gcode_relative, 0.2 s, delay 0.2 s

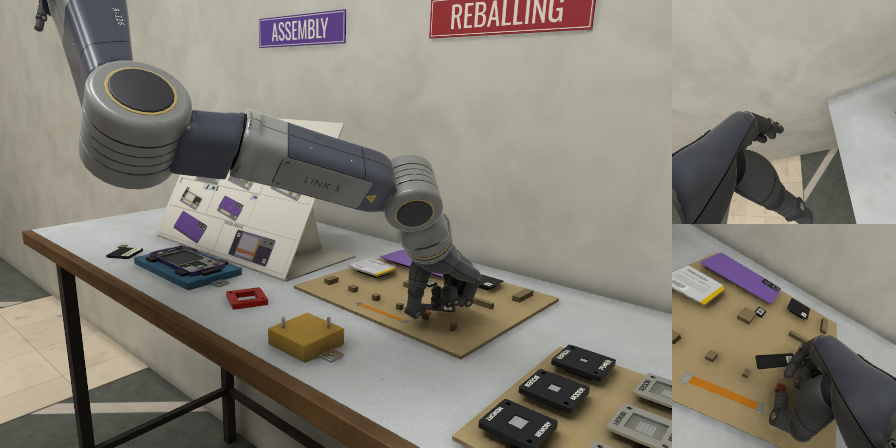R 290 -623 14, 7 16 -99, 91 -41 0, 9, tips 17 30 106, 18 64 108, 6 43 74, -10 40 66, -21 39 59. L 493 277 446, 0 0 -100, -100 0 0, 96, tips 15 12 123, 21 -106 124, 4 -106 125, -13 -107 122, -28 -104 102. Base. Camera -424 -785 335, 89 38 -25, 40 -92 1

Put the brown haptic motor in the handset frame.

T1 G91 G1 X0.0 Y0.0 Z0.0 A0.0 B0.0 C0.0 S0.9
T1 M100 (index) 0.3 -3.5 0.2
